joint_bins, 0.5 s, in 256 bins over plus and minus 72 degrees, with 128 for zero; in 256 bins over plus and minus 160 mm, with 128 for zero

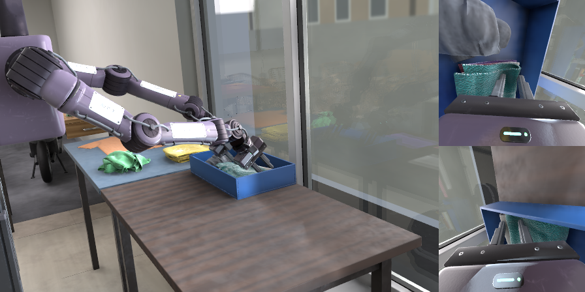R joints 49 -2 -32 37 -5 -45 -55, 775 -81 67, 63 1 -77, -77 0 -63, 28. L joints 78 5 -117 34 -32 -9 38, 775 116 66, 63 0 -78, 78 0 63, 28. Torso joints 788. Base. Camera -1 -1345 544, 42 87 -25, 89 -45 -8

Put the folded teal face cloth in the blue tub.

133 126 127 121 129 132 127 64 128 126 128 123 130 129 126 65 128 128 128 128
